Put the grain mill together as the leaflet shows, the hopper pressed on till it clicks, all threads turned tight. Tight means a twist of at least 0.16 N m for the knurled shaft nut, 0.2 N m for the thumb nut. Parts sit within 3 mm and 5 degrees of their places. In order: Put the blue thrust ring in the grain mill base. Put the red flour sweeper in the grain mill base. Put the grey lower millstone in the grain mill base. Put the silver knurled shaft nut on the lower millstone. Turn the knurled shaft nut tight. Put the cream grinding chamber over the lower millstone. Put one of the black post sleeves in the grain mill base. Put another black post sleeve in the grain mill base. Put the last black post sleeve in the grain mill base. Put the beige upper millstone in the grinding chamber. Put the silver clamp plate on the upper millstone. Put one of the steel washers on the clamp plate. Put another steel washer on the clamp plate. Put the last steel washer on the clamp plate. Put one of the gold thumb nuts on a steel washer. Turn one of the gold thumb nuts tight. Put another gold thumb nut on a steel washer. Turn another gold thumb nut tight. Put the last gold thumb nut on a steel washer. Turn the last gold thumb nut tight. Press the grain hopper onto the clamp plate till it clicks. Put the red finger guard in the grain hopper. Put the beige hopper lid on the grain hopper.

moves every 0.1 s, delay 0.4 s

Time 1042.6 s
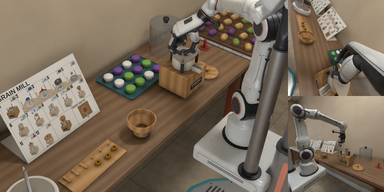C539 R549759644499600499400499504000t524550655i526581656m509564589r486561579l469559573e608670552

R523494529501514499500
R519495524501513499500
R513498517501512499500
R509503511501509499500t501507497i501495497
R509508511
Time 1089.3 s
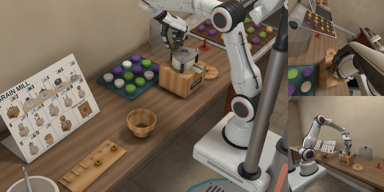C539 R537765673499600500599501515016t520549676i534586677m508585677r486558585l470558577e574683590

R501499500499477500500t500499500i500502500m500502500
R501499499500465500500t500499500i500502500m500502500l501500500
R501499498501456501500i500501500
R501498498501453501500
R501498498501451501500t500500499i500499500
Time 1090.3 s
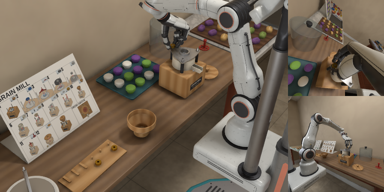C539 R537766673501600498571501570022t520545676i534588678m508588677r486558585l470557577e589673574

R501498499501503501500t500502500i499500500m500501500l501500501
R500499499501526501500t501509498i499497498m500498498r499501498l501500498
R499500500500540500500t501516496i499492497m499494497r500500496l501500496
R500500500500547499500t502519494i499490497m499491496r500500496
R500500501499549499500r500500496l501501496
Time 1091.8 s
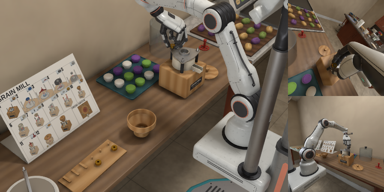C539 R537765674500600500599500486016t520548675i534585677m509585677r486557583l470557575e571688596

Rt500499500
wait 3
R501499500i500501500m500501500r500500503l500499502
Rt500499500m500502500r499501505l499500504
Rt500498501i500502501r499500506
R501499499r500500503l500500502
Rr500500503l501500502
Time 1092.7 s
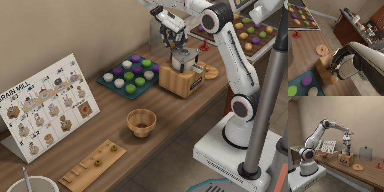C539 R537765674500600499599500484022t521545676i534588677m509588677r487557585l470557577e571688597

Rt501500500m500500501
Rt501500500r500500502l501500502
Rl500499501
Rl500499501
hold
Rl501500501
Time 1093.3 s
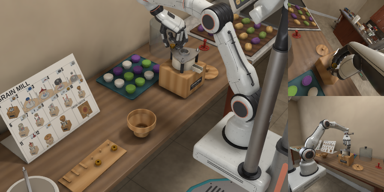C539 R537765674500600499599500484026t521543677i534590678m509590678r486557594l469556584e571688597

R501499499500499500500
R501499499500491500500
R501499499500479500500
R501499499500467500500
R501499498501457501500
R501499498501452501500i499500500
R501498498501450501500m500501500
R501498498501450501500
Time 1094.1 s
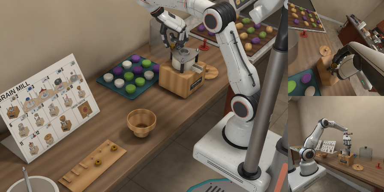C539 R538765674500600499600500505026t521543677i534590678m509590678r486557594l470556585e573685593

R501498498502452502500
R502498498502455502500t500504500i500495500m500495500
R502498498502460502500t500505500i501494500
R502498499502474502500t500505500i500494500m500495500
R501499500501501501500t499500500i500498499m500499500
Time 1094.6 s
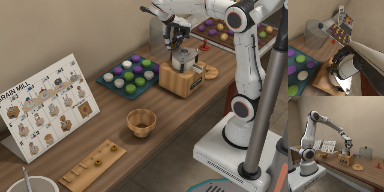C539 R538766673501600498558501582026t521543677i533590678m509590678r486557594l470556585e589673574

R500499500500524500500t500506498i499495498m500497498r500500499l500500499
R499499500500539500500t501515495i498491497m500493497r500500496l500500496
R500499500500546500500t503521493i498488496m499490495l501500496
R499499501500548499500m499491496r500500496l501501496
R499499501499550498500t504520493r500500496l501501496
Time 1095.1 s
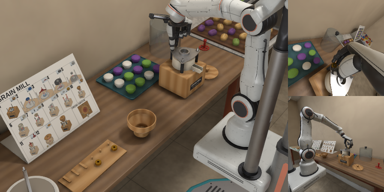C539 R538765673500600499530501595018t520546677i534586678m509586678r486557594l470556585e598671566

R500499501499550499500r500500496
R501499502499548499500t504520494r499501496l500501497
R501499502498545499500r499501496l500501497
R501499502498537500500t503515496i498491498m500494498l500500498
R501499501499521500500t501505498i499497499m500498499r500500501l501499501
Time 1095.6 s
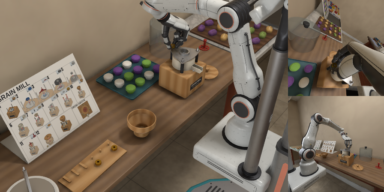C539 R537765673499600500593501536015t520548676i534585678m508584677r486557587l470557578e579679583

R501499501499504500500t501500500i500501500m500501500r501500503
R501499500500488500500t501499500i500502500
R502499500500474500500t501498500i500502500m500501500r500500501
R501499499500462500500t501498500i500503500m500502500
R501499499501455501500
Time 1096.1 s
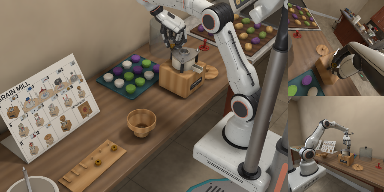C539 R537765673500600499599500485017t519547676i534586678m508585677r486557585l470557577e571688596

R501499498501452501500t500499499i500503500m500502499
R501498497501450501500i500501499
R501498498501452501500i500500499
R502498498502453502500t501499501i499499500m501502501r499500508l500499508
R502498498502457502500t501502501i499497500m501498501
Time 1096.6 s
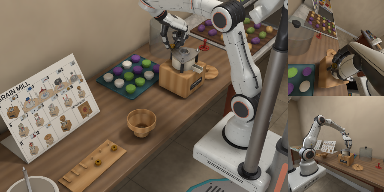C539 R538766674500600498584501554023t521544676i534589678m508587677r487557586l470557577e582677580

R502498498502464502500i500497501
R502498500501485502500t500504500i500496500m500496500l500500501
R501499500501511501500t500504500i500501500m500501500
R500499500500532500500t500504500
R500499500500543500500t501505499i499496499m500498499r500500499l501500499
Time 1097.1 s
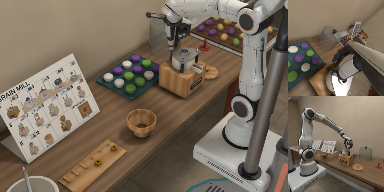C539 R538766673501600499516501599022t521545676i534588678m509587678r486557594l470556585e600670564

R500500501500548499500t502512496i499491498m499493498r500500496l501500496
R499501501499549499500t502519493i499488497m499490496
R499501501499550499500t503520493r500500496l501501496
R500500501498550499500t504520494i498490497r500500496l501501496
R501500502498548499500m500493498r500501496
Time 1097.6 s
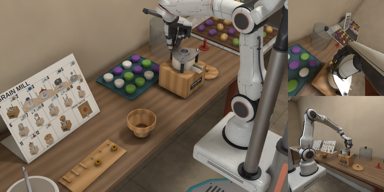C539 R538765673499600500558501581018t521547677i533587678m509586677r486557593l470556584e594672569

R501500502498543499500r500501496l500501497
R501500501498531499500t503511497i499494499m500496499r500500499l500500499
R501501501499515500500t500501500i500499500m500500499r500499502l500500501
R502500501499497500500t500499500i500501500m500501500
R502500500500482500500t501498500i500502500m500501500r500500502l501500502
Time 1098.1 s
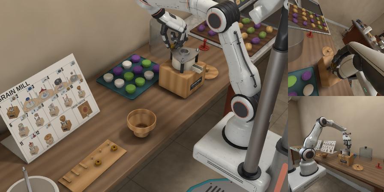C539 R537765673500600500600500497015t519548676i534585678m508584677r486558586l470557577e573685593

R501500499500469501500i500503500m500502500
R501499498500458501500t501499499m500502499
R501499499501453501500
R501499498501451501500i500502500
R501498498501452501500i500501500
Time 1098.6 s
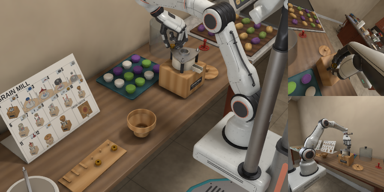C539 R537765674500600499600500510020t520545676i534587678m508586677r486557588l470557579e574683591

R502498498502451501500m500499500
R502498498502454502500t501501501i500496500m501500502r500500506l500499505
R502498498501459502500t501502501i500495500m501499502
R502498499502470501500i499494500m500497501l500499504
R502499499502495501500t501504500i499499499m500501500
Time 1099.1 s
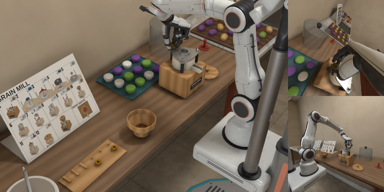C539 R538766674501600498553501585023t520544675i534589678m508587676r486557588l470557579e592672571

R501499499501520501500t501501500i499498499m500499500
R500500500500537501500t501508498i499493498m500496498r500500497l501500498
R500500501499546500500t502515495i498489497m500491497r500500496l501501496
R499500501499549499500t502520493i498487496m499491496r500500496
R499500501499550498500r500500496l501501496
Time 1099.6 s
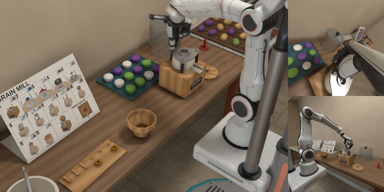C539 R538766673500600499526501596019t521546677i534587678m509587678r486557594l470555584e599671565

R500499501499550499500t503521494r500500496l501501497
R501499501498550499500t504520494r500500496l501501497
R501500501498546499500r499501496l500501497
R501500501498539499500t503517495i498491497m500494498
R501500501499525500500t501507498i499496499m500497499r500499500l500499500
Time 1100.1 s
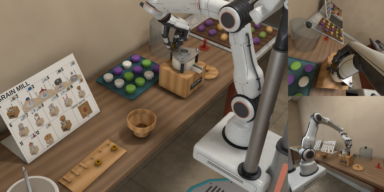C539 R538766673499600500587500548015t520548676i534585678m508584677r486557588l470557579e584676579

Rt500499500i500501500m500501500r501499502l501499502
hold
Rt501499500i500502500m500501500
Rt501498500i500503500m500502500
Rt501498500i500504500m500503500
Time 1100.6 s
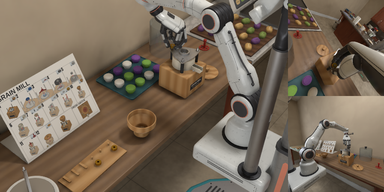C539 R537766674500600500599500484016t519547676i534585678m508584677r486557585l470557576e571687596

R501499499t500498500
Rt500499500
hold
Ri500501500r499500502l500500502
hold
hold
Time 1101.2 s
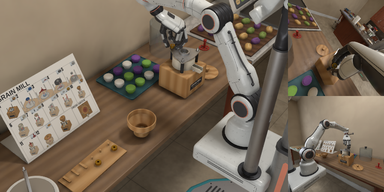C539 R537766674500600499599500485024t520543676i534589678m508588677r487556586l470557578e571688596

R501499499500488500500
R500499499500473500500
R500499498500462501500
R501499498501455501500r500500501l501500501
R501499498501452501500
R501498498501451501500t501500500m501501500r500500502l500499502
